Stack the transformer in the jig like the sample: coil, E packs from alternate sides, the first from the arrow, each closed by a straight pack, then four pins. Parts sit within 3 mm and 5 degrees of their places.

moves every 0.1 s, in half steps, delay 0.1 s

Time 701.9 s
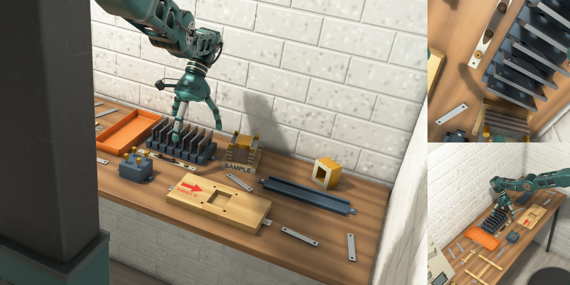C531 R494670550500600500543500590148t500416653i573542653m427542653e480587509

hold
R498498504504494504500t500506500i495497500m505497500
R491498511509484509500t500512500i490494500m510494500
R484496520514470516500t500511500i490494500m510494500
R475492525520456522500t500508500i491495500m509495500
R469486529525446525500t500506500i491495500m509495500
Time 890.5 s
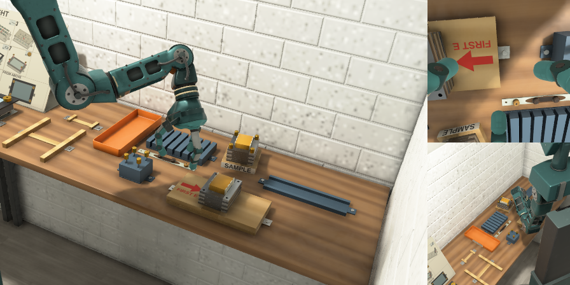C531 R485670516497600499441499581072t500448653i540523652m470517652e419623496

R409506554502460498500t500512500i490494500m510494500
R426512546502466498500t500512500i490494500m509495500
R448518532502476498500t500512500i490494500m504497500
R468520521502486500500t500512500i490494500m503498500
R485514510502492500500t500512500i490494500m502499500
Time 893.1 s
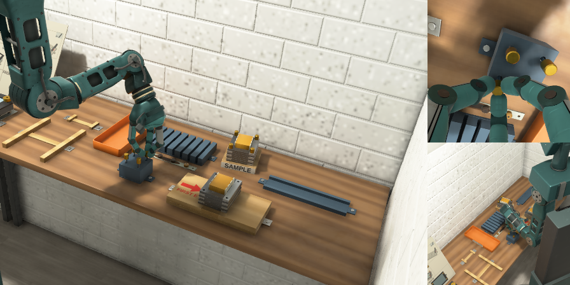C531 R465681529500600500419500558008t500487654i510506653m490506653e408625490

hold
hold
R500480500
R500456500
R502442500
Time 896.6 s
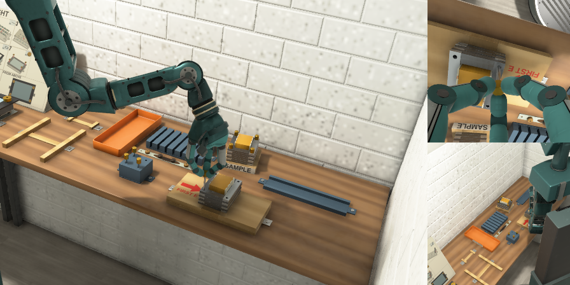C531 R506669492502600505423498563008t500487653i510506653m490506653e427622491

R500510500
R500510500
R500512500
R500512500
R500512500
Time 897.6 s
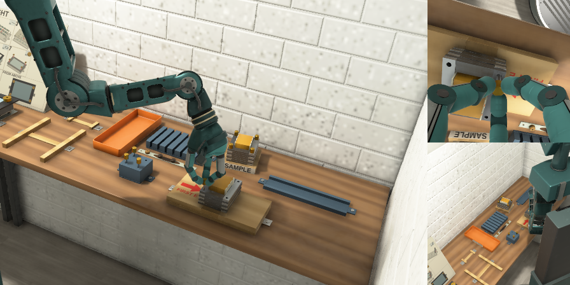C531 R506675492502600505423498563008t500487653i510506653m490506653e426622491

R500514500
R500512500
R500512500
R500512500
R500512500
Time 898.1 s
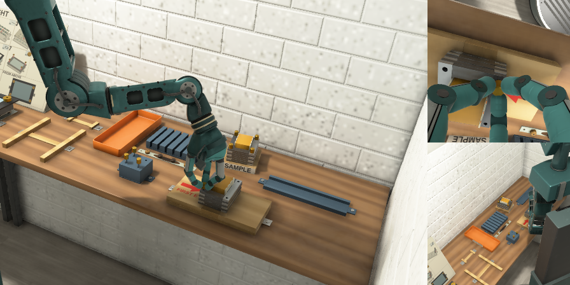C531 R506678492502600505423498563008t500487653i510506653m490506653e426622491

R500508500
R500504500
hold
hold
Rt500490500i507504500m493504500
Rt500492498i506504500m494504500
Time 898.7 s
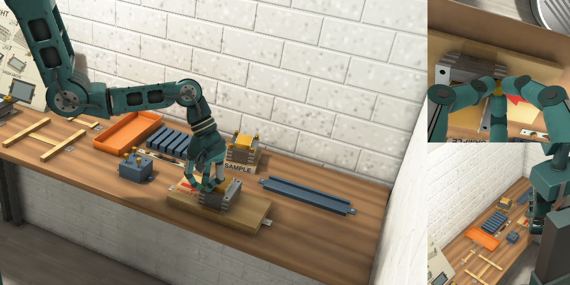C531 R506679492502600505423498563014t500483653i512507653m487507653e426622491

Rt500492498i506504500m494504500
Rt500496500i504503500m496503500
Rt500500501i502501500m498501500
Rt500502501
Rm501500500
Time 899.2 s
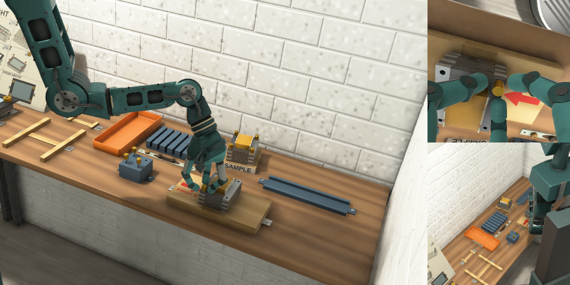C531 R506679492502600505423498563024t500480652i517510653m482510653e426622491

hold
hold
R494480503m500500499
R485462508500498500500
R461460524
R437468541498498502500
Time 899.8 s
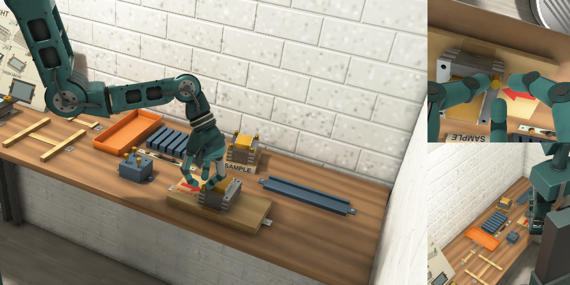C531 R502673494502600505422498563023t500480652i517510653m483510652e422623491

R413476555496496502500
R400484563496496502500
R392492566498496502500
R392498566498494502500
R398506563498494502500
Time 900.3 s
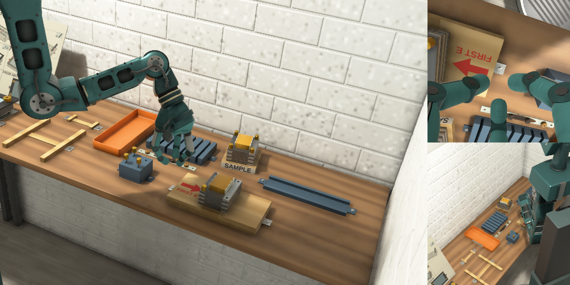C531 R479669508502600502420500560023t500480652i517510653m483510652e405625488

R409514558498496502500
R433522543498498504500
R457526527
R480518514
hold
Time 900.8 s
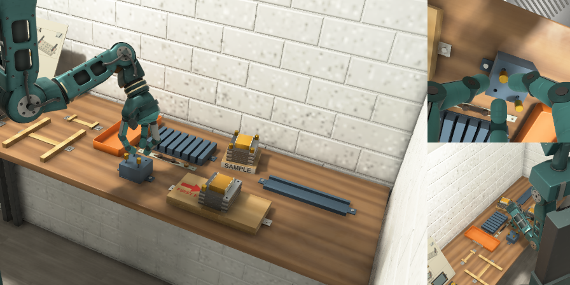C531 R461674520500600500419500558023t500480652i517510653m483510652e401624483

hold
hold
R500516502
R500530502
R500538502
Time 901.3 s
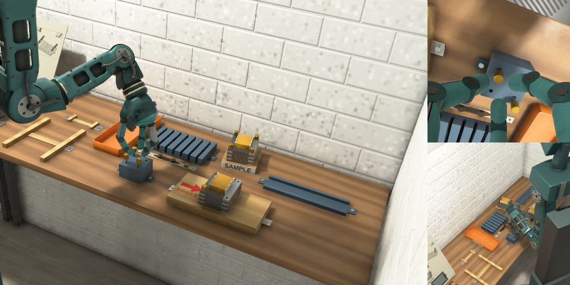C531 R461677520500600500418500558023t500480652i517510653m483510652e401624483

R502534502
R502520500
R500506500
hold
hold
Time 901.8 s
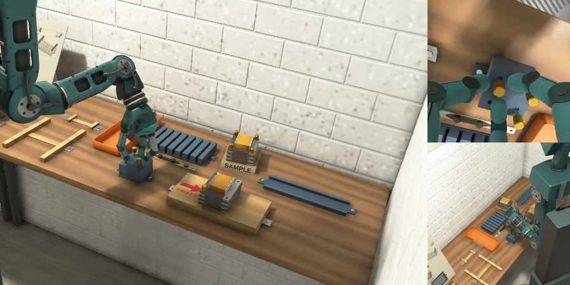C531 R461682520500600500418500558023t500480652i517510653m483510652e401624483

Rt500508500i494496500m506496500
Ri492496499m507496500
Ri492495498m508496499
Ri491495497m509495497
Rt500502500i491495497m509495497
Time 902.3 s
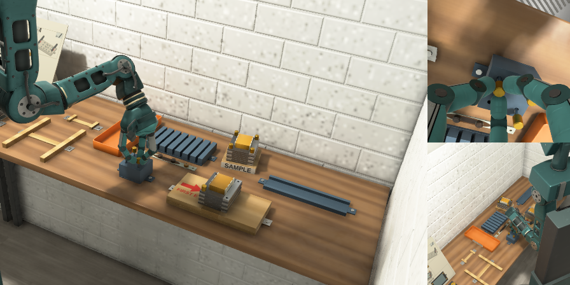C531 R461682520500600500418500558010t500486653i511507653m489506653e401624483

Rt500504499i490494496m510494496
Rt500505499
Rt500507497
Rt500508496i490494495
Rt500509495
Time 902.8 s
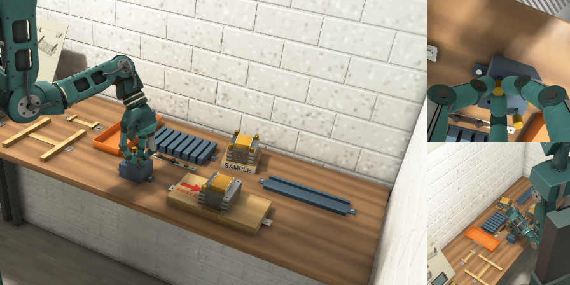C531 R461681520500600500418500558008t500487653i511506653m490506653e401624483

hold
hold
R500480500
R500456500
R502442498
R508440499500498500500
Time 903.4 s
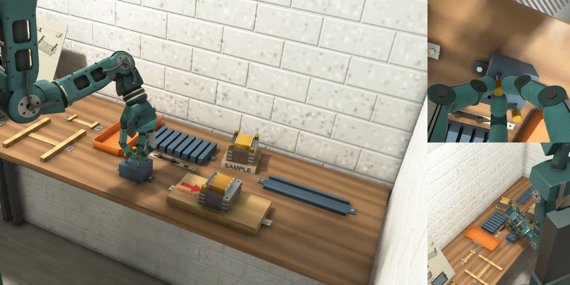C531 R461676520500600500418500558008t500487653i511506653m490506653e401624483

R537444494500490500500
R570452488500482500500
R603464481500476500500
R623472478502470500500
R633478477502468498500
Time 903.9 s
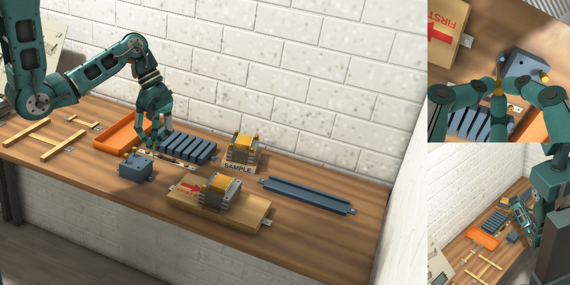C531 R481663517499600501410499543008t500487653i511506653m490506653e411624491

R634484475502468498500
R625492476500468498500
R613502478500472498500
R584514485500480498500
R553520492502486498500
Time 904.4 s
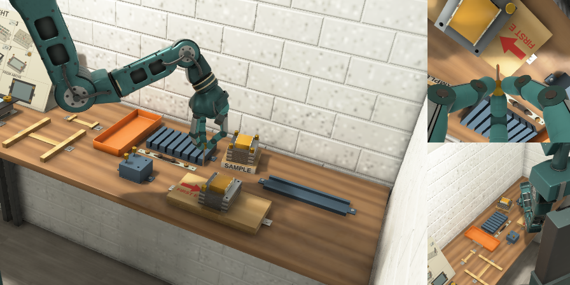C531 R511662511499600502402499520008t500487653i511506653m490506653e433620496

R525516497
R506506501500498498500
hold
hold
hold
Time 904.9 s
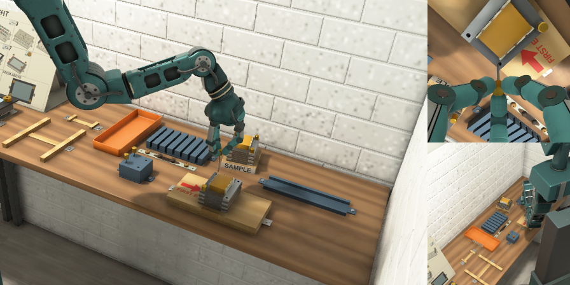C531 R514664510500600502401499516008t500487653i511506653m490506653e434619496

hold
R500502500502500502500
R498504500504500504500
R498506498503500506500
R500508498
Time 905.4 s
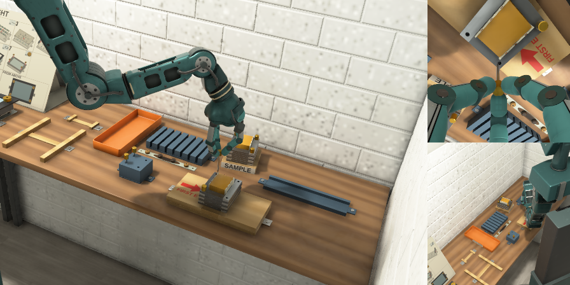C531 R514664511498600504401497516008t500487653i511506653m490506653e435619495

R500506500
R500506500
R500508500
R500512500
R500512500
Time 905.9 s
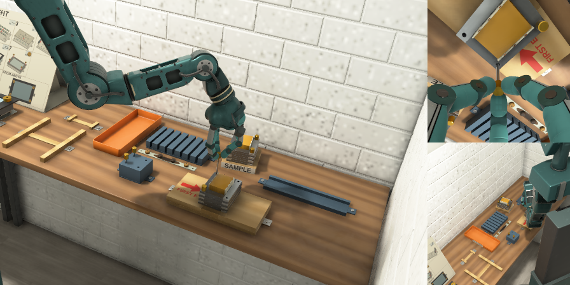C531 R514666510496600504401496516008t500487653i511506653m490506653e435619495

R500512500
R500512500
R500512500
R500512500
R500510500
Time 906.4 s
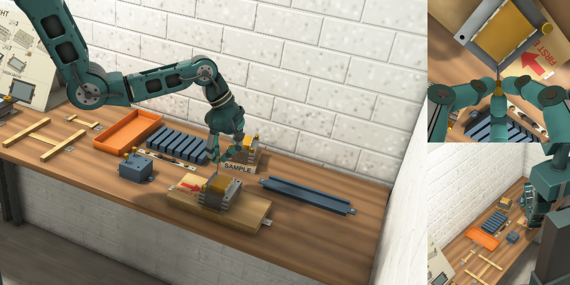C531 R514670510496600504401496516008t500487653i511506653m490506653e435619495

R500512500
R500512500
R500512500
R500510500
R500512500
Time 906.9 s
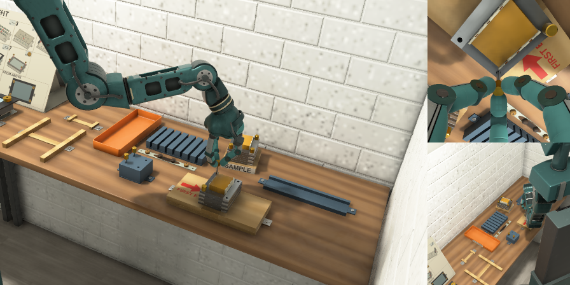C531 R514673511496600504401496516008t500487653i511506653m490506653e435619495

R500512500
R500512500
R500512500
R500514500
R500514500
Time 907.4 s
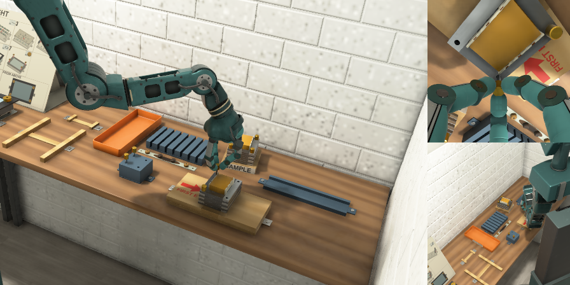C531 R514676510496600504401496516008t500487653i511506653m490506653e435619495

R500512500
R500512500
R500512498
R500510498
hold
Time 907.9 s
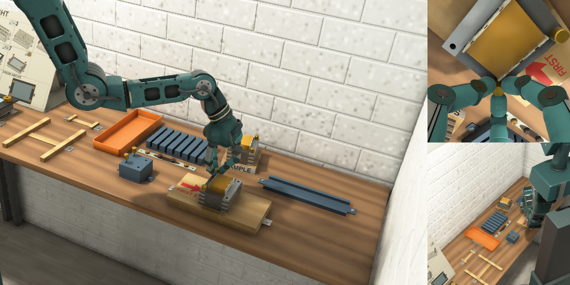C531 R514679510496600504401496516008t500487653i511506653m490506653e434619495

hold
R502500500
hold
Rt500490499i507504500m493504500
Rt500492498i506504500m494504500
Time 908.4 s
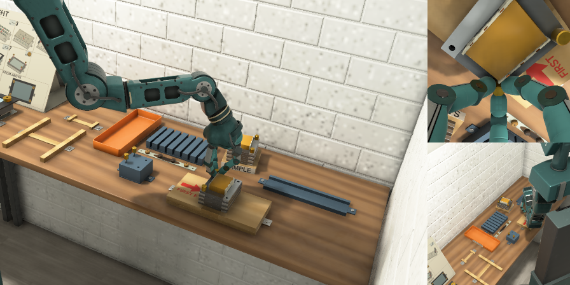C531 R514679510496600504401496516010t500486652i511507653m489507653e435619495

Rt500492498i506504499m494504499
Rt500496501i504502500m496502500
Rt500500502i501501500m498501500
hold
hold
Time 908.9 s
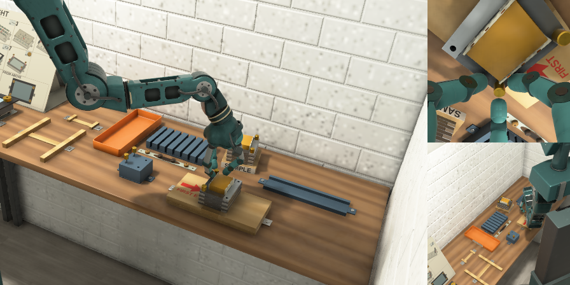C531 R514679510496600504401496516025t500478652i517510653m483510653e435619495

Rt500501500
Rt500501500
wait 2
R494482501
R485464506500502500500
R462462516498508500500
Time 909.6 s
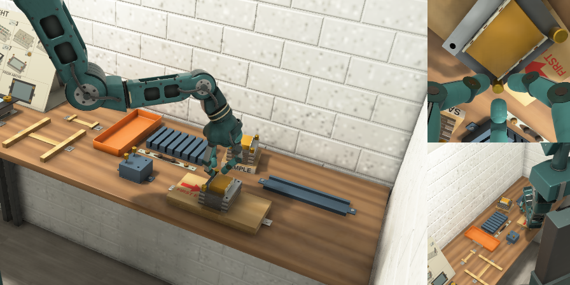C531 R513676511497600504402496517023t500480653i517510653m483510653e433620495

R439470525498514500500
R414478535498520498500
R397482541498524498500
R386488544496524500500
R384494545496526500500
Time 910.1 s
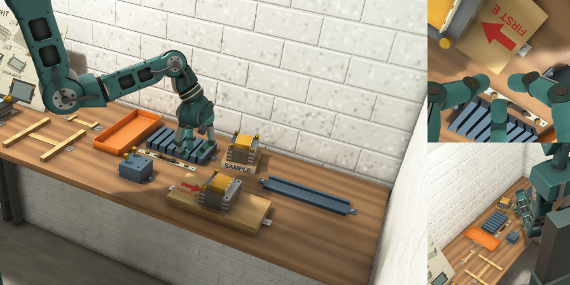C531 R490670520499600502406499534023t500480653i517510653m483510653e417624494

R384498547498526502500
R384502547498526502500
R393508542498524502500
R405516538498522500500
R430522528498516502500
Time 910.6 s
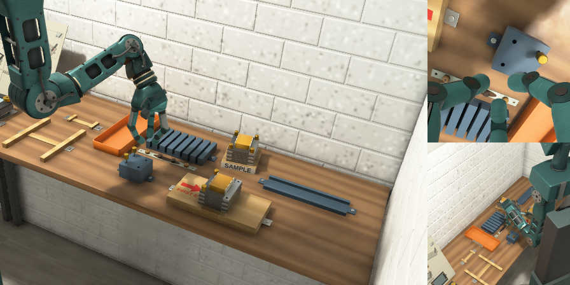C531 R460671531501600500417501555023t500480653i517510653m483510653e406625489

R456524519498510502500
R481516510
R494508503
R500502500502500502500
hold
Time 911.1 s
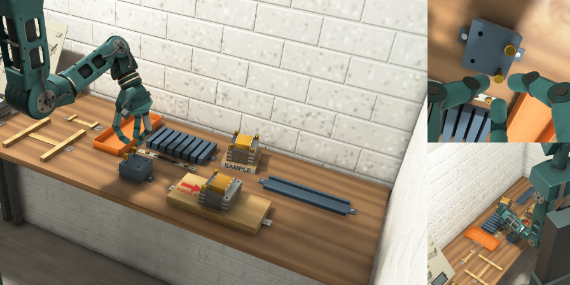C531 R456674533500600499418501558023t500480653i517510653m483510653e406625488

hold
R500514502
R500530502
R500536502
R502532502
